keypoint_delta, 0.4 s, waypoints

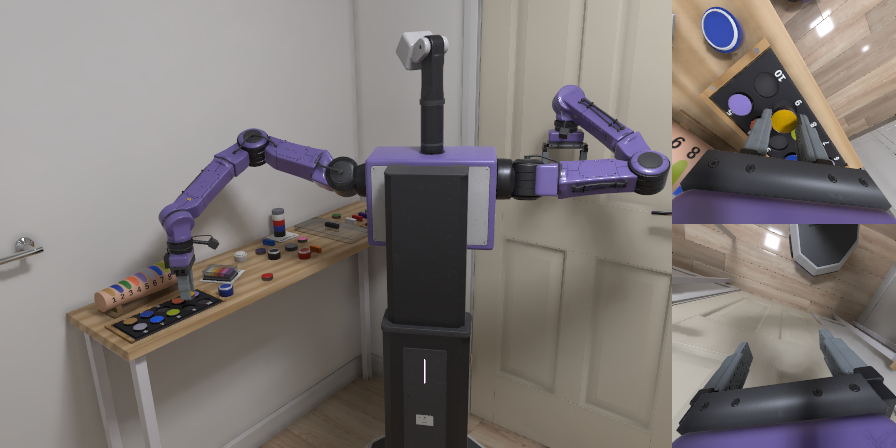R 660 477 1752, 0 100 0, -97 0 23, 94. L -445 700 1496, 0 100 0, 4 0 -100, 35. Base. Camera 756, -2 33 94, 100 5 0

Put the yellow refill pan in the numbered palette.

R501500500 L499515497501500505500500493 B500500500
